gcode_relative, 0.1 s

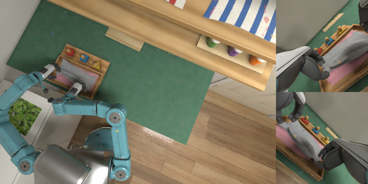R 533 51 940, 0 0 -100, 94 -35 0, 16, tips 15 31 125, 21 62 125, 4 62 125. L 629 211 941, 0 1 -100, -94 35 0, 30, tips 15 -24 124, 21 -69 125, 4 -70 125. Base. Camera 437 -305 1932, 11 0 -99, 6 -100 0

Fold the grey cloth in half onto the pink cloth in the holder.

T1 G91 G1 X-3.6 Y-2.4 Z10.3 A0.0 B0.0 C0.0 S16.1
T2 G91 G1 X-4.8 Y6.7 Z10.6 A0.0 B0.0 C0.0 S30.0
